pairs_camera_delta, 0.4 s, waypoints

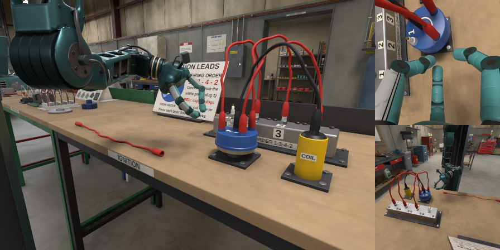R 29 -40 569, 61 79 -3, -79 61 -8, 24, tips 0 -12 152, 32 18 153, -10 6 152. Base. Camera 234, 0 -97 -25

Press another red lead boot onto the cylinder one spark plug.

position x=-73 y=+31 z=+7 rotation rx=-23.2 ry=-18.9 rz=+10.2 grip=+1 thumb thumb_x=+0 thumb_y=+0 thumb_z=+0 index index_x=+0 index_y=+0 index_z=+0 middle middle_x=+0 middle_y=+0 middle_z=+0 | base forward=+0 left=+0 turn_left=+0.0
